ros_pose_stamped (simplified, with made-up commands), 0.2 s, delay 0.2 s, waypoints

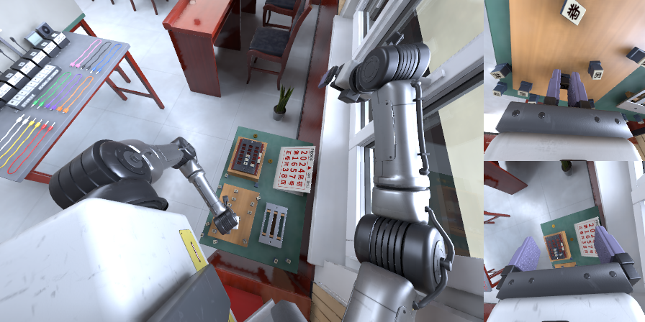R 633 205 517, 35 45 -82, 57 -80 -19, 94. L 146 94 38, 0 0 -100, 80 -60 0, 16. Base. Head 57 68. Camera 191 48 874, 20 31 -93, 84 -54 0
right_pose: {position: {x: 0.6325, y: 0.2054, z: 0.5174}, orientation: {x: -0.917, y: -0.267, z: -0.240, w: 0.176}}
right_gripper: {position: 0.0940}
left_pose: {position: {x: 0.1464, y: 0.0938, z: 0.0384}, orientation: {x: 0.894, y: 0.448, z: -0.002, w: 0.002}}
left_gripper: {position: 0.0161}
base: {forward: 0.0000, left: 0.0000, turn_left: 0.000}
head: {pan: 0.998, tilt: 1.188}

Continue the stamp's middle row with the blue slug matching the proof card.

right_pose: {position: {x: 0.6328, y: 0.2055, z: 0.5183}, orientation: {x: -0.917, y: -0.265, z: -0.239, w: 0.176}}
left_pose: {position: {x: 0.1765, y: 0.1220, z: 0.0684}, orientation: {x: 0.893, y: 0.450, z: 0.001, w: 0.000}}
left_gripper: {position: 0.0073}
base: {forward: -0.0003, left: -0.0004, turn_left: 0.000}
head: {pan: 0.990, tilt: 1.187}
